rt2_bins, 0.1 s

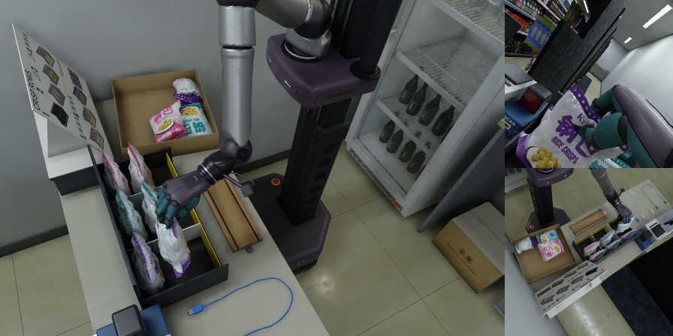R 598 343 1079, 49 12 -86, 84 19 50, 2, tips 15 37 125, 21 54 125, 4 55 125, -12 50 122, -28 51 109. Base. Camera 683 838 1896, -32 -55 -77, -90 42 8

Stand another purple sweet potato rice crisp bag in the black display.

0 128 124 121 130 126 128 255 128 128 128 128 128 128 128 128 128 128 128 128 128 128 128 128 128 128
